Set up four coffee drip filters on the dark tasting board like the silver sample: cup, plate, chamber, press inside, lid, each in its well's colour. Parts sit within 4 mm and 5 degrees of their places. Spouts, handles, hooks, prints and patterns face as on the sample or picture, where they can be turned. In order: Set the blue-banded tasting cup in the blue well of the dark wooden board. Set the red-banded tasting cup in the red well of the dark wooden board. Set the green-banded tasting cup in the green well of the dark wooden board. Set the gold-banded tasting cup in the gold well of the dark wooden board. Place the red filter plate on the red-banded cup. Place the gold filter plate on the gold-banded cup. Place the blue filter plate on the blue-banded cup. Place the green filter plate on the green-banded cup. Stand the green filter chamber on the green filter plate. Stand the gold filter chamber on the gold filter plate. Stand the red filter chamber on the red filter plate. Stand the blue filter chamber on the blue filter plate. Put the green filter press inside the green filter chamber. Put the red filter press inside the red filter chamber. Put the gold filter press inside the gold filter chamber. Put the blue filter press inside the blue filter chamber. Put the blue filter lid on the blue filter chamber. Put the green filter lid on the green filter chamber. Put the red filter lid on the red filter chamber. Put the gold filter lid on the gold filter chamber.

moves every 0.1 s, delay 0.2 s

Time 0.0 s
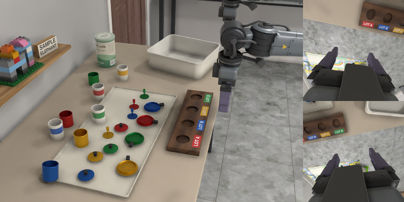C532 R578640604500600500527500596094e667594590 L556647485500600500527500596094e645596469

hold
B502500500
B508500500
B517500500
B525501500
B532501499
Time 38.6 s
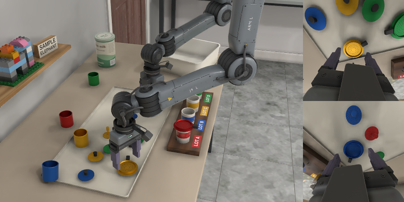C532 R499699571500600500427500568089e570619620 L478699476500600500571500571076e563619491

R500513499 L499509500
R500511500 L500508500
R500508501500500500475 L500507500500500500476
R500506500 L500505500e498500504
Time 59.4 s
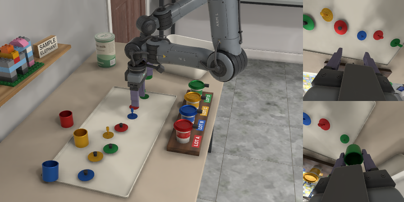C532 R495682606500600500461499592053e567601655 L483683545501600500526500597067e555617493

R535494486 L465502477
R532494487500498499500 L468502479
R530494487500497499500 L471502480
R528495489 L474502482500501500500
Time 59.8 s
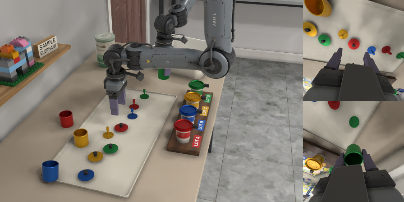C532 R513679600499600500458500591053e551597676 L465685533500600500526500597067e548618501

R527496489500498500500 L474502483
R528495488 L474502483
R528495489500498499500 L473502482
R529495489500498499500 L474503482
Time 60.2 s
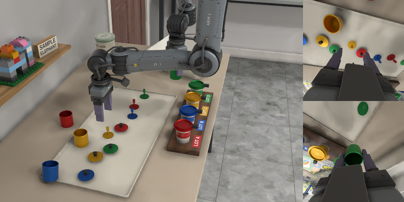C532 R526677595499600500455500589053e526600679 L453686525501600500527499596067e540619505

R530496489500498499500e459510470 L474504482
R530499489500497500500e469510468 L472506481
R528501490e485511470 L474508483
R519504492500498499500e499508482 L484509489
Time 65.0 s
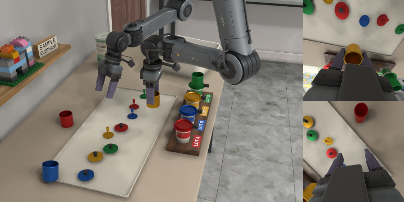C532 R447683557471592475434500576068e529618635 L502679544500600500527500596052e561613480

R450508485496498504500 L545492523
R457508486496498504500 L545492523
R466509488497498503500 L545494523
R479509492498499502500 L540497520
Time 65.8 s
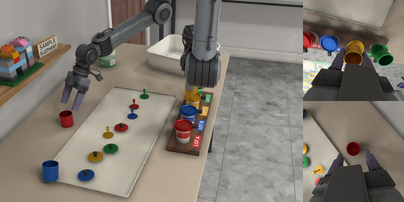C532 R416690547464587465430500571068e505616618 L539675562500600500527500596052e535613473

hold
hold
hold
hold
R498507497 L499503500
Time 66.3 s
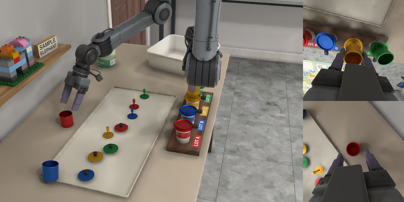C532 R416690547464587465430500571068e505616618 L541677563500600500527500596052e535613475

R495514494 L499507500
R492517492 L499508500
R492518491 L499508500
R494515493 L499507500
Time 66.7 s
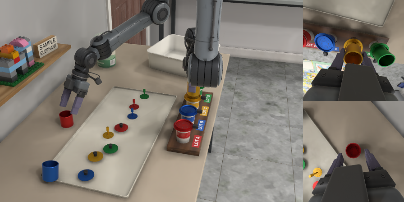C532 R414694545464587465430500571068e503615616 L540679563500600500527500596052e536614475

R495511495500500500477 L501506500
R497508497 L501504500
R498505498 L499503500500500500510
L499502500
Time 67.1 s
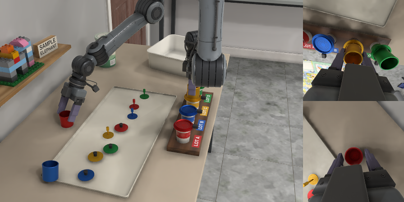C532 R412700543464587465430500571068e496613611 L540682563500600500527500596052e539614475

hold
hold
hold
hold
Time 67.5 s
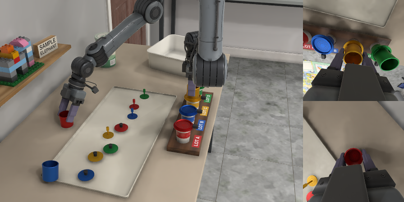C532 R411701542464587465430500571051e495612610 L540682563500600500527500596062e540614475

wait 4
R501501500
hold
hold
L500485500
L499471499
L489471492
L479477483499500500504e487493486
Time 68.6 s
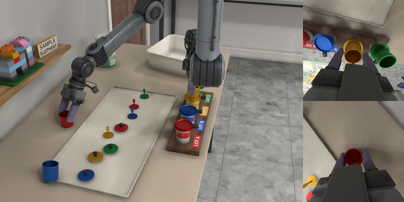C532 R411701542464587465430500571051e495612610 L540678563500600500527500596062e538614475

L469488475498500501500e499491481
L462498471498500501505e515491478
L460503469498500501500e526493482
R501500501 L459505470498500501500
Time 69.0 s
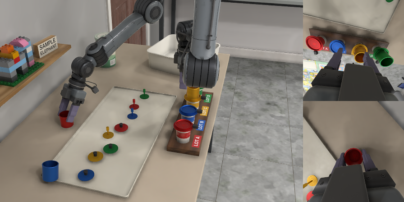C532 R411701542464587465430500571051e495612610 L529670554499600498527502596067e533611469

R503494502 L458507469498500501500
R507487503 L459507469497500502500
R517481501500495500500 L459507469
R528478497500490500500 L457507469498500502500
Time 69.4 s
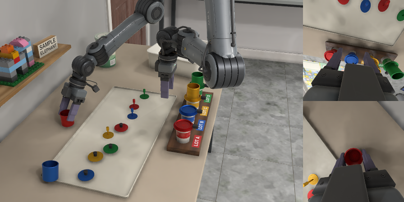C532 R413699543464587465430500571051e496613611 L511672540499600496527505596067e547608464

R539481492500487500500 L459507469497500501500
R545486488499485500500 L458507469497500501500
R547488485499484500500 L458507468498500502500
R548490485500484500500 L459507469498500502500
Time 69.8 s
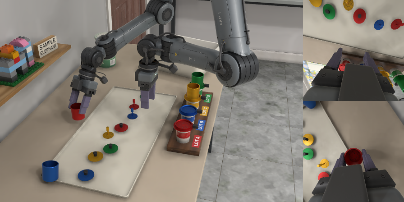C532 R427691541470587460419500559051e507616618 L493675526497600492527508596067e557610470

R549491484500484500500 L459507469497500501500
R548491484500484500500 L457506469497500501500
R548491484500484500500 L457506469498500502500
R549492484500484499500 L459506469498500502500
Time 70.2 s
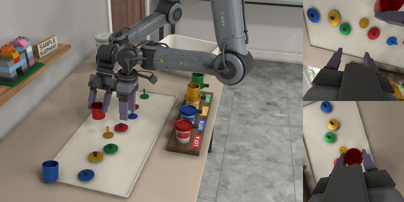C532 R449686534481587454407499538051e517618623 L474678512496599489527512596067e558614482

R550492485500484499500 L459506469498500501500
R549491484500484500500 L458506469498500501500
R548491485500484500500 L458506469498500502500
R548491485499484499500 L459506469497500502500
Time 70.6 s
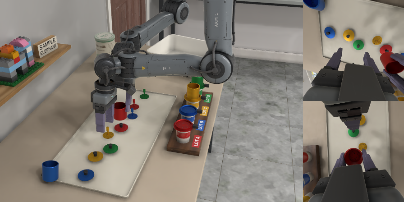C532 R471682527493587451401500514051e524619626 L456681498494599486526515595067e548617490

R549491485500484499500 L459506469
R549490485500484500500 L458505469498500501500
R549491485500484500500 L459506469498500501500
R549491485500484500500 L461507469498500502500
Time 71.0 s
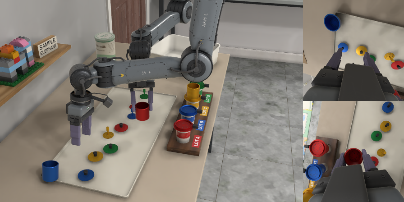C532 R490679522504587450400500492051e529619626 L440683486493598483526518595067e532618494

R549491486500484500500 L466508473498500502500
R548493486500485499500 L473509478498500501500
R543496488500487499500 L483509487
R535499490500489500500e506499491 L491507493
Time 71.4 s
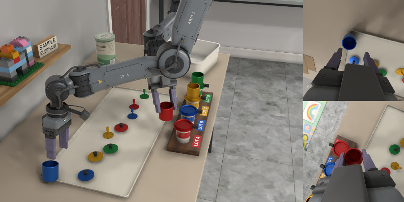C532 R514674514517587453406499465051e532618624 L421687471491598480526521594067e515614493

R522503495500492500500 L497505497
R512505498500495499500
R504504499
hold
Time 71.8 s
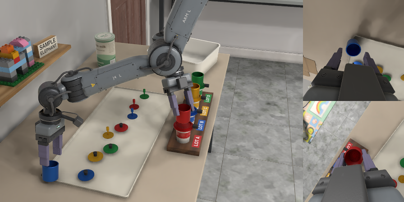C532 R528675511524587456412500452051e534618620 L418690468491598480526522594067e508612492

hold
hold
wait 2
R500503500 L499506498
R499506500 L498512497
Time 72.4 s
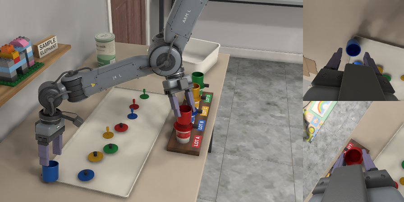C532 R528675511525587457413500451051e534618619 L418690468491597480526522594067e508612492

R499507500 L497516497
R499507500 L497518496
R500507500 L498515496
R500506500 L500511497499500500477
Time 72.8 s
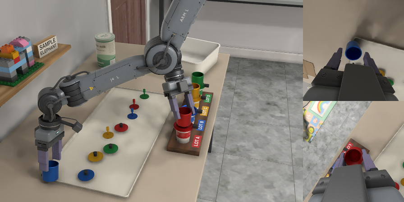C532 R528678511525587457413500451051e533618619 L417696467491597480526522594067e506611493

R500504500 L500507498
R500503500500500501512 L500505499
L499503499
hold
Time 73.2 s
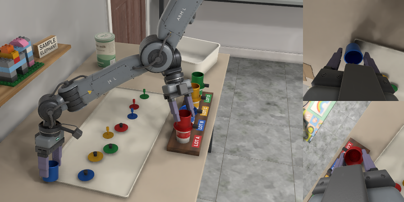C532 R528680511525587457413500451051e532618619 L416700466491597479526523594067e502609492

L500500500
hold
hold
R500500500
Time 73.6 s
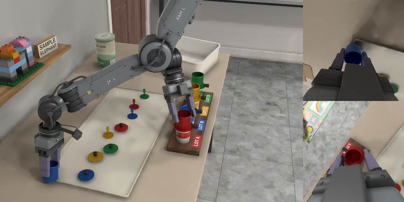C532 R528681511524587457413500451063e531618620 L416701466491597479526523594052e501609492

hold
L500500500500500500504
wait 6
R496484508 L501492500
R491470517500500500491 L503483502
R487474526502503501500 L513479508501500500500
R483484534505507502477 L525477515502500499500e536515506
R481496542507511502500 L537482522502500499500
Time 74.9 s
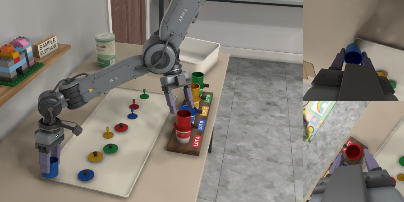C532 R525672515523587456412499452063e535618622 L417696466491597479526523594052e504610492

R479507548508513503467 L543487528502500499500
R478513550508513503500 L547491529502500499500
R478514549509513503500 L547492528503500498500
R478515548509514502500 L547493528503500498500
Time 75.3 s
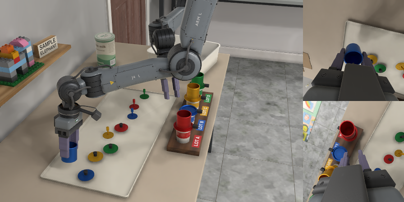C532 R516672535513592463406500467026e539617634 L434688477492598482526520595052e523616495

R478515548509514502500 L547493528502500499500
R479515549509513501500 L547494528502500499500
R479515549509513501500 L546494528503500498500
R480515548509514501500 L546493528503500498500
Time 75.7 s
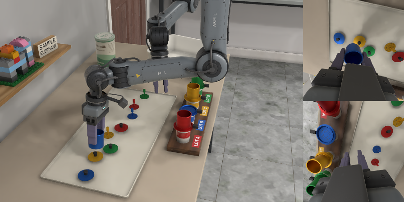C532 R506678556503597474401500487027e537614650 L455684489493599486526516595052e544618494

R479515549509514500500 L546493528502500499500
R480515549509513499500 L546493527502500499500
R481516547509513499500 L546493527503500498500
R483516541508511499500 L546493528503500498500
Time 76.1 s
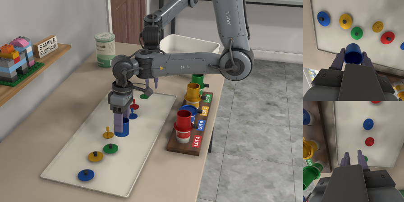C532 R498684575499599485400500506027e540611659 L472682500495599489527512596052e562615490

R486515533507509499500 L546493528502500499500
R492513519505507499500 L545493527502500499500
R496509508503504500500 L545492527503500499500
R498505503 L545492528503500498500
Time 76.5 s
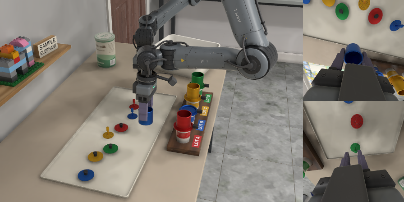C532 R490692595500600498403500524027e543609661 L496678514496600493527508596052e573608480

L545493529503500498500
L543494528
L542494526502500499500
L537498522503500499500
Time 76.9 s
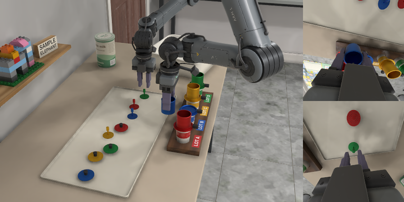C532 R490694596500600500404500527027e541609662 L516675527498600497527504596052e570602463

L534501522503500498500e474502495
L524505515e484503500
L510508507
L504506504
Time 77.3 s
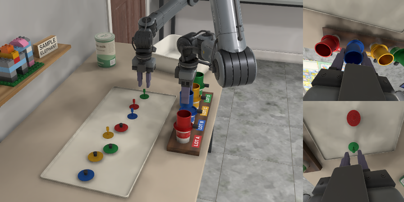C532 R490694596500600500404500526027e541609662 L532675536500600499526501596052e552601454

R501500501
hold
hold
hold
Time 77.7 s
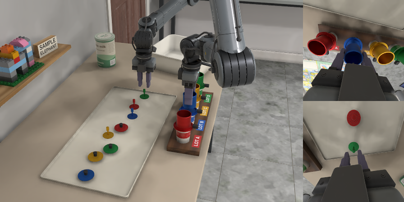C532 R490694596500600500404500526027e541609662 L534677537500600500526500596052e552602455

hold
R500504500 L499502500
R499508499 L499505500
R499509499 L500507500
R500510499 L500507500
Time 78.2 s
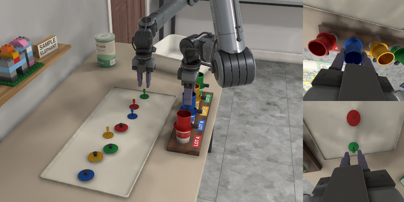C532 R490695596500600500404500527027e540609662 L534677537500600500527500596052e552602455

R500509500 L500506500
R500507500500500500480 L499505500
R500505500 L500503500
R500503500 L500502500500500500511
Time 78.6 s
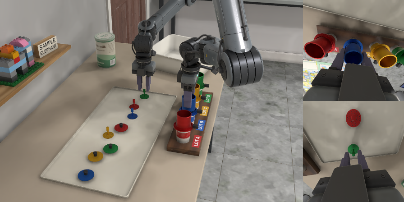C532 R489699596500600500404500526027e537609662 L534680537500600500527500596052e557602457

R500502500
hold
hold
L500500500
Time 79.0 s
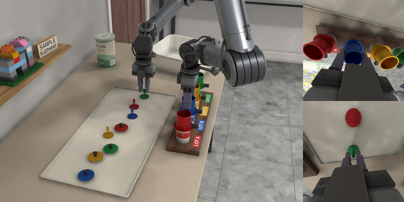C532 R489700596500600500404500527013e537610662 L534681537500600500527500596052e558602457

hold
hold
hold
R500493500500500500504 L500485501
R502484499 L498471502501501500492
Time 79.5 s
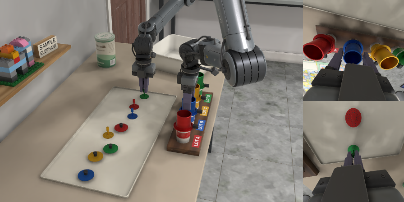C532 R489700596500600500404500527010e537610662 L534681537500600500527500596063e558602457

R508475498 L487474505500503500500
R517470497 L479483514500505500479
R528469498 L471496524500508500500
R535471497 L465507526500510500466
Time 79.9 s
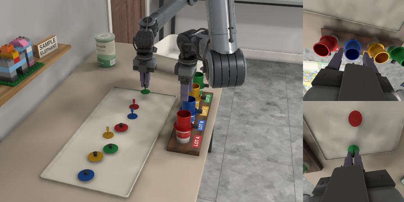C532 R492692595500600500404500526010e541609663 L530672539500600500530500595063e546603455

R539473495 L462514526500510500500
R540475494 L461516526500510500492
R541477493 L461516526500510500500
R541477493 L461516526500510500500
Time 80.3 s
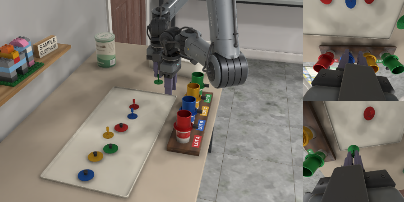C532 R505681594500600500404499527010e545603670 L516674549500600500542500591029e550610469

R542477494 L461516526500511501500
R543478494 L461516526500511501500
R543479493 L462517525500510501500
R543481493 L463517524500510500500
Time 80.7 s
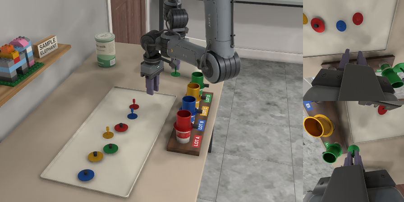C532 R526669591499600500404499527010e528600679 L497683562500600500558500582026e550617489

R539489494 L469517521500509500500
R532498495 L475516517501507501500
R520505496 L485513510501504501500
R509508497 L494509504500503500500
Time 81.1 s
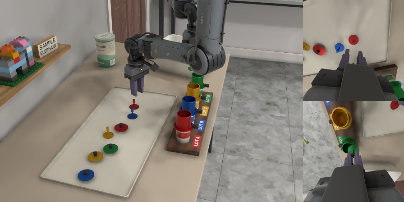C532 R543662589499600500404499527010e515603674 L482690573501600500569500573026e542619506

R503506499 L498505502
hold
hold
hold
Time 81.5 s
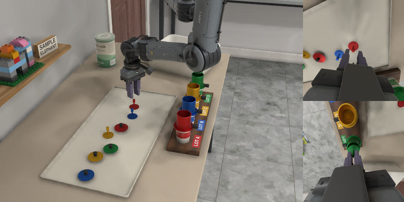C532 R547665588500600500404500527010e513606670 L479694575500600500572500570026e539618511

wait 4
R499500499
hold
hold
hold
